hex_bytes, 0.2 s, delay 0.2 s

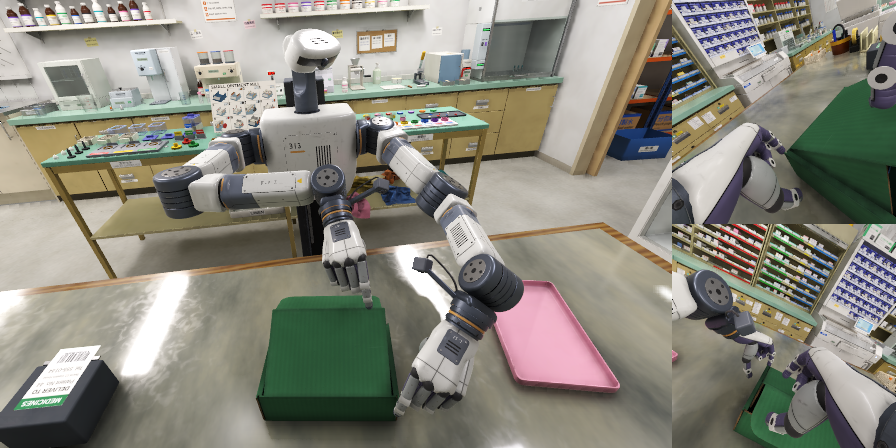R 35 410 409, 25 91 -32, -1 -33 -94, 36, tips 15 12 125, 15 81 125, 7 44 74, -10 40 66, -21 39 59. L 90 503 276, -36 93 -2, 51 21 84, 36, tips 15 -12 125, 15 -82 126, 6 -44 74, -10 -41 66, -21 -39 60. Base. Camera 569, -3 53 85, 100 5 0

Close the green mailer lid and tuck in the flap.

7E08718858C17EF822A0280080080080080080080080080080080080080080080081D80E80A8008008009F0800800800800800800800800800800800800800800800800800800
